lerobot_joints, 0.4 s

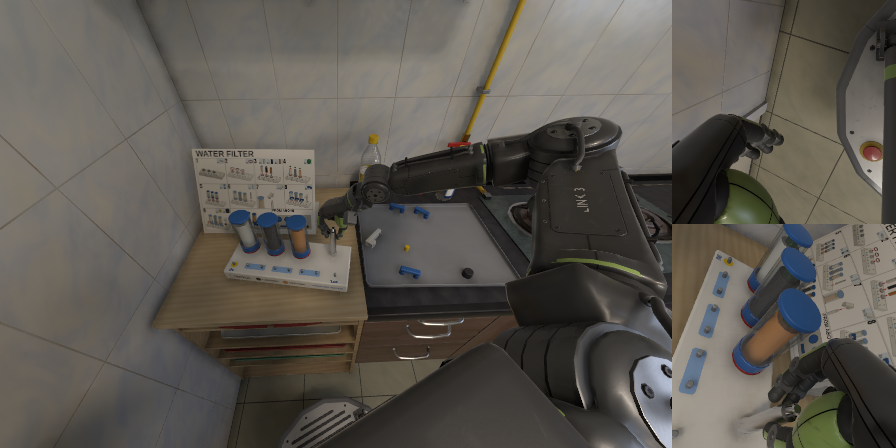R joints 109 55 -128 107 83 -30 17, 495 -211 968, -1 0 -100, 78 62 -1, 16, tips 15 31 125, 24 62 126, 6 62 126, -10 40 66, -21 39 60. L joints 24 27 -123 58 59 -35 102, 28 257 487, -76 -24 -61, -39 -59 71, 96, tips 15 12 123, 21 -106 124, 4 -106 125, -13 -107 122, -28 -104 102. Torso joints 474. Base. Head -25 45. Camera 96 -35 1445, 64 -30 -71, -42 -91 0
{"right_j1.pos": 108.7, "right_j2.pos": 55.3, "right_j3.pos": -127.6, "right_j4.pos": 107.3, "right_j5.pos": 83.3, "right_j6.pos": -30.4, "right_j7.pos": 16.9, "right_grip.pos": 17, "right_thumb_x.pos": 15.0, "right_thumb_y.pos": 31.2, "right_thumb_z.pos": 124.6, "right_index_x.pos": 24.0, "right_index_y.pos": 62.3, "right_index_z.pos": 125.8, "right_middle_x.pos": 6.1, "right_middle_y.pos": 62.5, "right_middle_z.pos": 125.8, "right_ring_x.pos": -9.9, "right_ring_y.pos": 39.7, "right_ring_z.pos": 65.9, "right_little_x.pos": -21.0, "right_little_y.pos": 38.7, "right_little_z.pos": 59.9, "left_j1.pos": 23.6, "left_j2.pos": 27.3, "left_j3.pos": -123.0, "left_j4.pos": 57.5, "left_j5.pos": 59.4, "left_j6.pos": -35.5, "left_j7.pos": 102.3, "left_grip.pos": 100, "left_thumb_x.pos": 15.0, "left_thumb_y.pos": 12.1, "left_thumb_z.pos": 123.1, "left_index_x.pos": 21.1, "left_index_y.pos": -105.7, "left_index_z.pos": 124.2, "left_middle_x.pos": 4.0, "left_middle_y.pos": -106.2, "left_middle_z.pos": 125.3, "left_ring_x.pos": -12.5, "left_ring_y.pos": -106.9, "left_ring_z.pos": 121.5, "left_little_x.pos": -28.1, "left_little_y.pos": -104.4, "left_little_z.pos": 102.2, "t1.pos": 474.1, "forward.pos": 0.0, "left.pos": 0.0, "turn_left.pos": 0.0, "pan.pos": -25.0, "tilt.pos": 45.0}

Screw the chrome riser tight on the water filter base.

{"right_j1.pos": 106.1, "right_j2.pos": 55.8, "right_j3.pos": -123.4, "right_j4.pos": 111.0, "right_j5.pos": 66.9, "right_j6.pos": -37.3, "right_j7.pos": 40.8, "right_grip.pos": 10, "right_thumb_x.pos": 15.0, "right_thumb_y.pos": 32.5, "right_thumb_z.pos": 123.8, "right_index_x.pos": 24.0, "right_index_y.pos": 52.2, "right_index_z.pos": 125.8, "right_middle_x.pos": 6.1, "right_middle_y.pos": 61.1, "right_middle_z.pos": 125.6, "right_ring_x.pos": -9.9, "right_ring_y.pos": 39.8, "right_ring_z.pos": 65.7, "right_little_x.pos": -20.8, "right_little_y.pos": 39.1, "right_little_z.pos": 59.7, "left_j1.pos": 23.7, "left_j2.pos": 27.5, "left_j3.pos": -123.0, "left_j4.pos": 57.8, "left_j5.pos": 59.3, "left_j6.pos": -35.6, "left_j7.pos": 102.5, "left_grip.pos": 100, "left_thumb_x.pos": 15.0, "left_thumb_y.pos": 12.0, "left_thumb_z.pos": 123.1, "left_index_x.pos": 21.1, "left_index_y.pos": -105.7, "left_index_z.pos": 124.2, "left_middle_x.pos": 4.0, "left_middle_y.pos": -106.2, "left_middle_z.pos": 125.3, "left_ring_x.pos": -12.5, "left_ring_y.pos": -106.9, "left_ring_z.pos": 121.5, "left_little_x.pos": -28.1, "left_little_y.pos": -104.4, "left_little_z.pos": 102.2, "t1.pos": 473.4, "forward.pos": -0.1, "left.pos": 0.1, "turn_left.pos": 0.0, "pan.pos": -24.9, "tilt.pos": 45.0}
